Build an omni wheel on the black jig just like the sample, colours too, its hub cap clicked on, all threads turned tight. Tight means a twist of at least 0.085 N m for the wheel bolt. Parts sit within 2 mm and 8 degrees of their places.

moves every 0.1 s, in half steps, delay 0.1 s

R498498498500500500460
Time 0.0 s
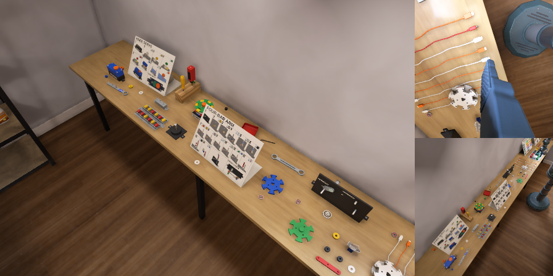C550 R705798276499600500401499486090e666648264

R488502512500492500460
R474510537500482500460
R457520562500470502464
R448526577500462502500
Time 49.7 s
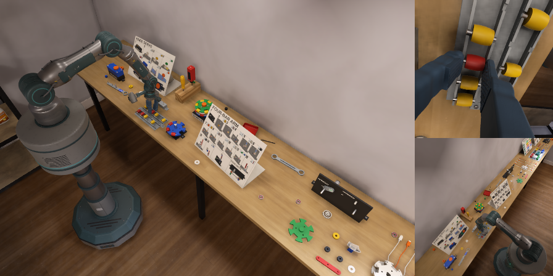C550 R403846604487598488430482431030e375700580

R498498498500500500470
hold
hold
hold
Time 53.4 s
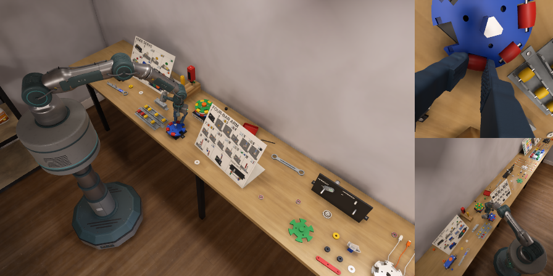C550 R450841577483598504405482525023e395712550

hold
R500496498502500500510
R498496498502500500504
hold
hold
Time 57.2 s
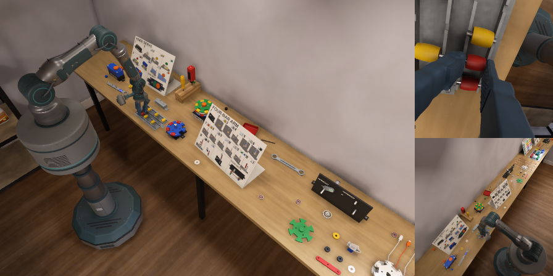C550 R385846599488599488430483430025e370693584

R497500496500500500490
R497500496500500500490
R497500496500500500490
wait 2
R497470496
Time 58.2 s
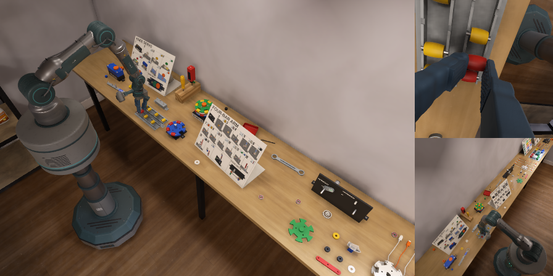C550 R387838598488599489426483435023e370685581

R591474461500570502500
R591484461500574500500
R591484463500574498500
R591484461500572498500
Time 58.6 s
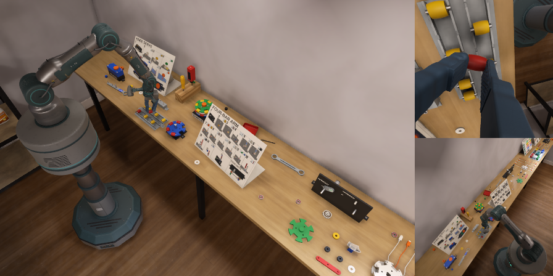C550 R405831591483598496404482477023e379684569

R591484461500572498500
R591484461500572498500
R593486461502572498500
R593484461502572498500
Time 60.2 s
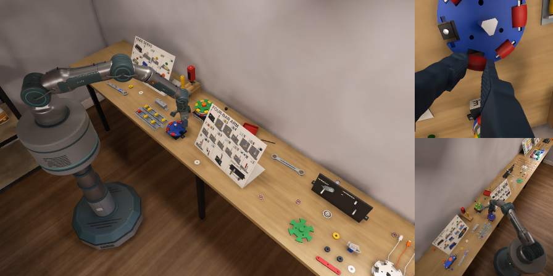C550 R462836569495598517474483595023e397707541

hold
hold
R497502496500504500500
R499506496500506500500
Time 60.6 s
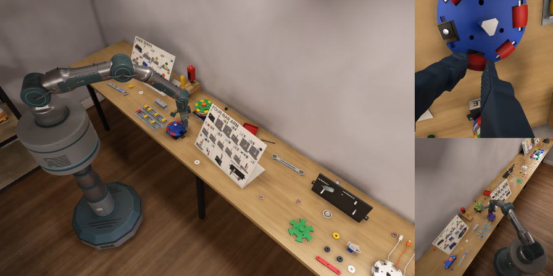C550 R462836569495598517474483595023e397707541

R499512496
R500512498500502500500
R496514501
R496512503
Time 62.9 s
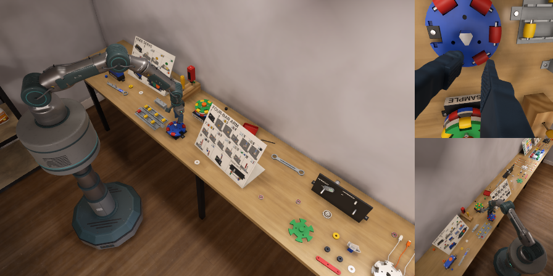C550 R450829575492599515449483584030e394694545

R396498545500426502500
R394500544500426502500
R395498541500426502500
R395498541498426502500
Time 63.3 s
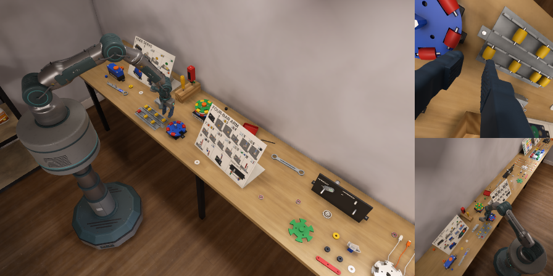C550 R429829584486599508413484547030e388687556

R398498543498428502500
R398498543500426502500
R398498543500426502500
R397498541500428500500
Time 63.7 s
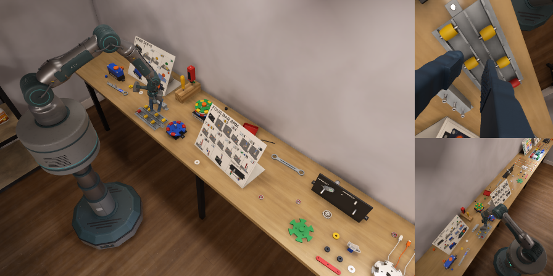C550 R408829593483599499401483497030e379683567

R397500541500428500500
R401506542500428502500
R409518539498434502500
R433540527500454500500
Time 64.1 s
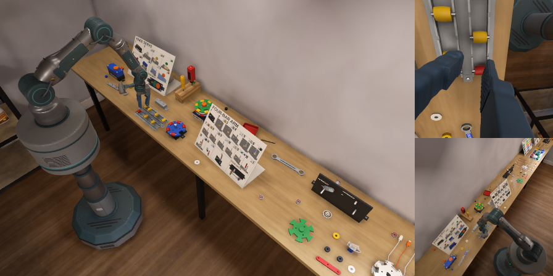C550 R388830602486599491416483448030e368680580

R461554512500474500500
R486550502
R496536499
R500516498
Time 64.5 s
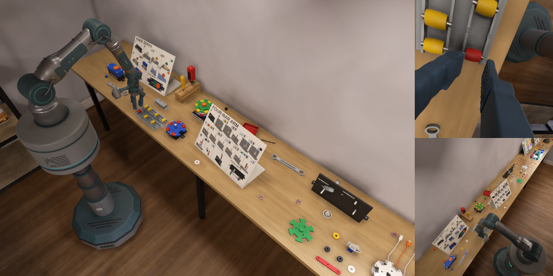C550 R378840606488598487431483430030e363687588

hold
hold
hold
R500508498
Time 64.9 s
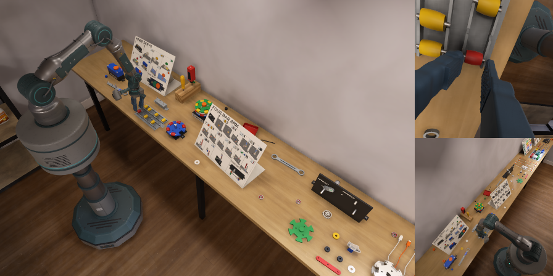C550 R378842606488599487430483430030e364689588

R500520498502500502500
R498524498
R498516498
R498508498
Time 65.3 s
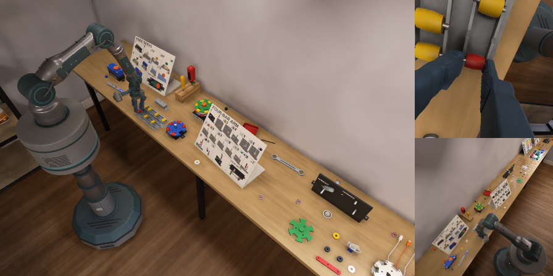C550 R379846606487598488430483430030e365692589

hold
hold
R498500498498500500490
R498500498498500500490
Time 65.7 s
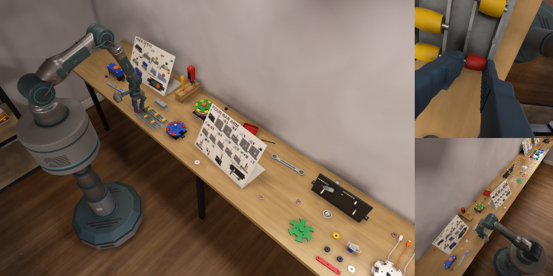C550 R379846606488599488430483430030e365693589

R498500498500500500490
R497500496500500500490
R497500496500500500490
R497500496500500500490
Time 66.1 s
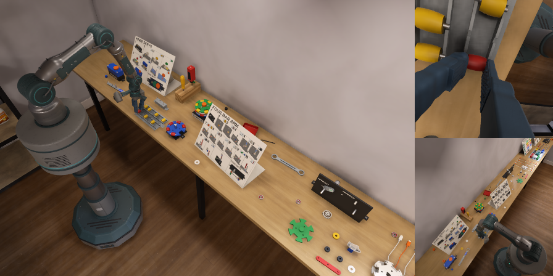C550 R379846606488599488430483430024e365693589

hold
hold
R497474496
R501452494500506500500
R523444482500530500500
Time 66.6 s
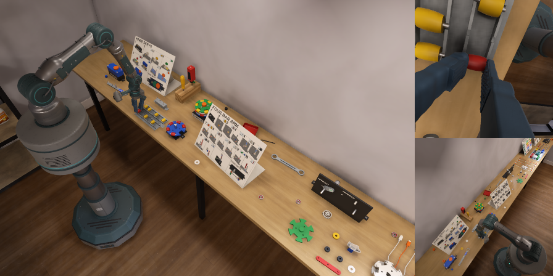C550 R379844606488599488430483430023e364692589

R547458464500556502500
R564470455500570502500
R568478457500574500500
R564482457500574500500
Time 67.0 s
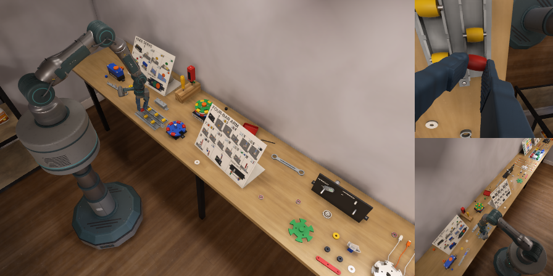C550 R389836599483598494409482462023e370685580

R562482458500574500500
R564480457502572498500
R566480457502572498500
R566480457500572498500
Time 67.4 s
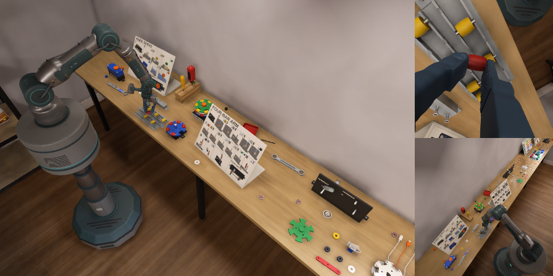C550 R402833591483598503402483513023e378683569

R566482457500574500500
R566482457500574500500
R566482455500572500500
R566480457500572498500
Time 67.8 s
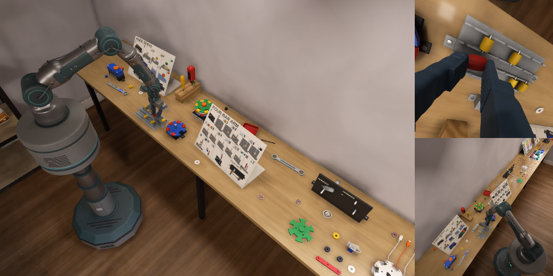C550 R416830583486598511422482561023e384682558

R566480457500572498500
R566480457500574498500
R568480455500574498500
R568480455500572498500
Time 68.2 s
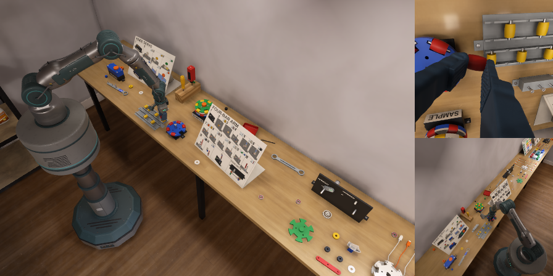C550 R430826575493598516463483591023e388681549

R568480455502572498500
R568482455502574498500
R568482455500574498500
R566484455500574500500
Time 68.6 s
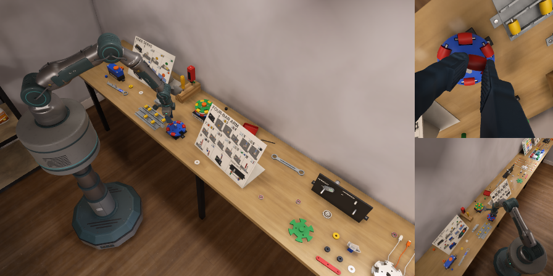C550 R444823566502598518514482597023e390680541

R566488455500572498500
R564508455500570498500
R558530458500564498500
R538554472500546500500
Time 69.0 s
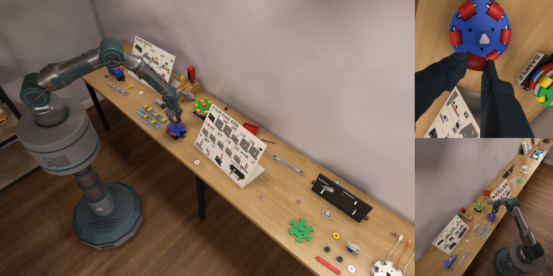C550 R458823557510598514559483579023e393683536

R518562487500522498500
R501554496498508498500
R498536498
R498516498
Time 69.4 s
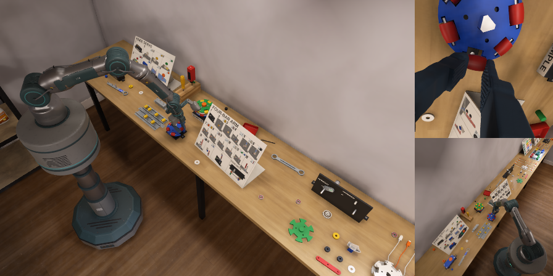C550 R462834554512599512571483568023e396694535

R498506498
hold
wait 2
R498500498502500500500
R498506498
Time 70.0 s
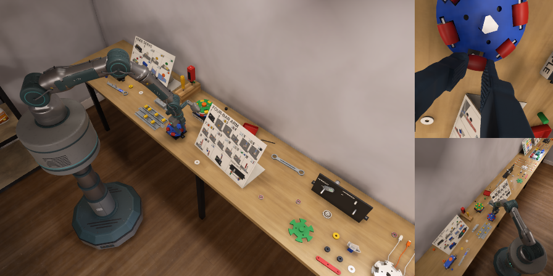C550 R462836554513599511571483569023e397696535

R498512498
R498514500
R498514500
R500512500
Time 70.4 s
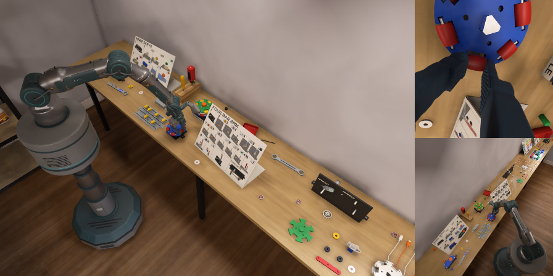C550 R462839554513598512571483568023e397698535

R500506500
hold
hold
hold
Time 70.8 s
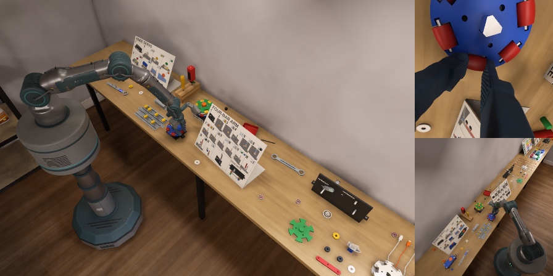C550 R462841555513598512571483568023e398700535

R498496498500502500510
R498498498500502500504
hold
hold
R498482498
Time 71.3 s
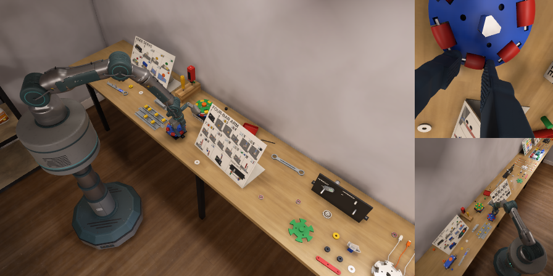C550 R462840555513598512572483568033e398700535

R498450498
R487420494500504500513
R465410483500512502500
R447430462499528504500
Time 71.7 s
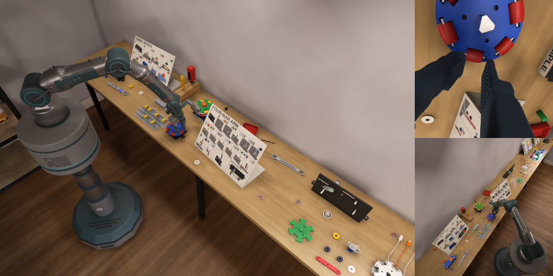C550 R461832555513598512572482567028e396693535

R441464439497546507500
R455492420495562509500
R484502411496572511500
R512502409498576511500
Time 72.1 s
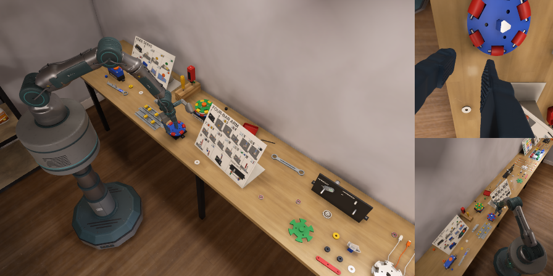C550 R451823544512599507589486544041e392679531

R525502407498578512500
R528500408498576512500
R528498412500572510500
R524500423501564508500
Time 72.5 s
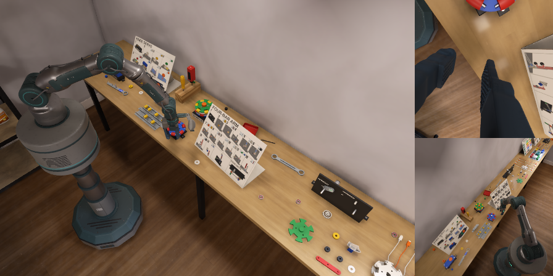C550 R455824526506600500599494491041e395683521

R518498438501552506500
R512498460501536504500
hold
R499498496
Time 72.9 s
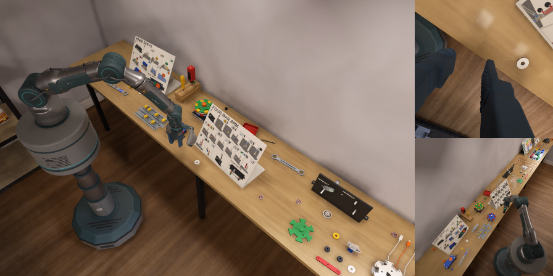C550 R460824513501600501589500455041e397688513

hold
hold
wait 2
R496498503
hold
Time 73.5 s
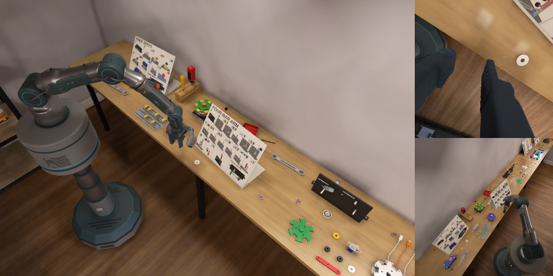C550 R460824512501600500589499454041e397688513

hold
hold
B499499500
B497498500
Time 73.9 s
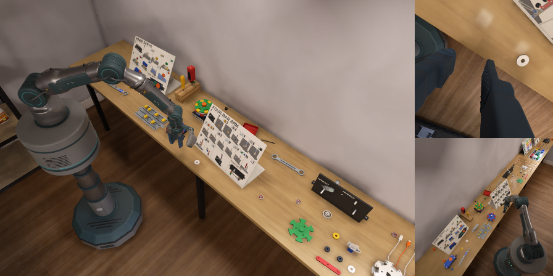C550 R460825512501600500589499454041e397688513

R498498500 B494495500
R498498500 B491492500
B488488500
B485485500
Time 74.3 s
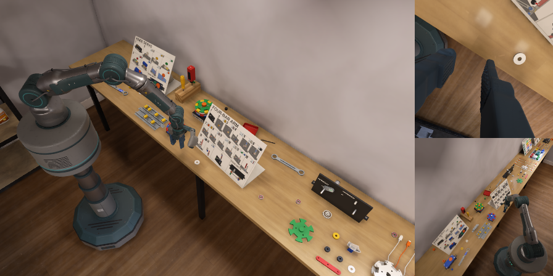C550 R463824510501600500589499454041e399688512

B481482500
B478480500
B475477500
B472474500
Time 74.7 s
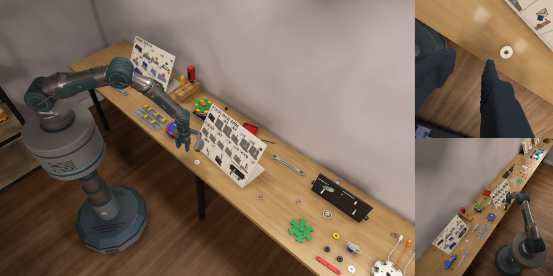C550 R471825504501600500589499454041e407688506

B469471500
B466469500
B464466500
B461464500
